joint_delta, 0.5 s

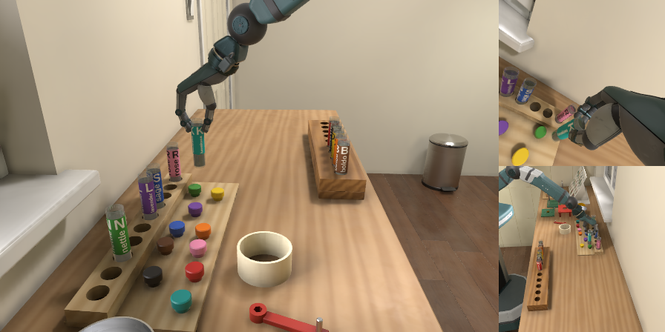R joints -10 46 79 18 0, 746 131 162, 1 0 -100, 99 17 1, 19, tips 15 28 124, 24 63 125, 6 62 125. Torso joints 687. Base. Camera 257 750 394, 46 -80 -39, -87 -50 -1

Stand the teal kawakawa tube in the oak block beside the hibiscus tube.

R597391689426499485t501518495i499492498m500491496 B500500500
